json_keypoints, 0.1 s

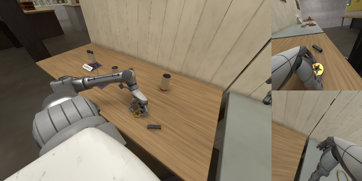R 558 -40 333, 0 0 -100, 100 -8 0, 104, tips 9 -10 133, 25 112 135, 7 113 135, -11 113 131. L 338 313 10, -44 -18 -88, -39 92 0, 29, tips 14 -19 122, 17 -80 124, 7 -47 81, -11 -44 72. Base. Camera 108 63 545, 47 54 -70, 75 -66 0
{"right": {"points": [557.3, -39.6, 452.6, 495.9, -34.9, 332.5, 619.2, -44.3, 332.7], "thumb": [8.8, -10.0, 133.1], "index": [24.9, 112.2, 134.9], "middle": [6.5, 112.7, 135.3], "ring": [-11.4, 113.1, 131.3]}, "left": {"points": [390.0, 335.1, 115.9, 328.3, 335.8, 10.1, 347.3, 290.7, 10.1], "thumb": [14.5, -18.6, 121.9], "index": [16.6, -80.0, 123.6], "middle": [6.6, -47.4, 80.6], "ring": [-10.6, -43.8, 71.8]}, "base": [0.0, 0.0, 0.000]}

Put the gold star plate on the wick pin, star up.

{"right": {"points": [557.6, -39.3, 452.4, 496.1, -34.6, 332.3, 619.5, -44.0, 332.5]}, "left": {"points": [390.2, 335.5, 115.6, 329.0, 334.7, 9.9, 346.8, 292.4, 9.8], "thumb": [15.6, -23.3, 121.9], "index": [16.5, -82.1, 123.4], "middle": [6.6, -47.4, 80.9], "ring": [-10.7, -43.8, 71.9]}}
